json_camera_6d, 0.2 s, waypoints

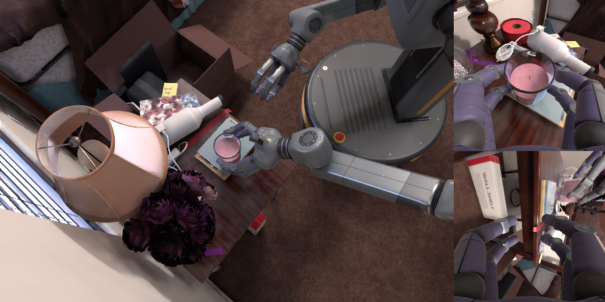R 118 -197 1166, -55 80 24, -34 4 -94, 46, tips 22 -32 176, 22 33 176, -22 33 176, -22 -32 176. L 7 -4 1025, -79 2 61, 21 -93 30, 67, tips 22 44 176, 22 -43 176, -22 -44 176, -22 44 176. Camera 1072, -7 -32 -95
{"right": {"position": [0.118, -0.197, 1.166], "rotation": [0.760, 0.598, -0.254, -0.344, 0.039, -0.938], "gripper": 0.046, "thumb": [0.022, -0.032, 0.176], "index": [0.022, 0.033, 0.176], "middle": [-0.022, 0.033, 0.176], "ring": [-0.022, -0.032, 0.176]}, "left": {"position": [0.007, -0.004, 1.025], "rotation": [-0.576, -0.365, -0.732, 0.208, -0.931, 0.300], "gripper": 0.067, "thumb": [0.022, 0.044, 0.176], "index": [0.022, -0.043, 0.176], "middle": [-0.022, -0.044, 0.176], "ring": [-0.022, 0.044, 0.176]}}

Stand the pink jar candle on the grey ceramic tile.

{"right": {"position": [0.119, -0.196, 1.166], "rotation": [0.761, 0.596, -0.255, -0.340, 0.032, -0.940], "gripper": 0.046, "thumb": [0.022, -0.033, 0.175], "index": [0.022, 0.032, 0.175], "middle": [-0.022, 0.032, 0.176], "ring": [-0.022, -0.032, 0.176]}, "left": {"position": [0.003, -0.021, 1.030], "rotation": [-0.577, -0.356, -0.735, 0.197, -0.934, 0.298], "gripper": 0.053, "thumb": [0.022, 0.018, 0.169], "index": [0.022, -0.004, 0.164], "middle": [-0.022, -0.005, 0.164], "ring": [-0.022, 0.004, 0.164]}}
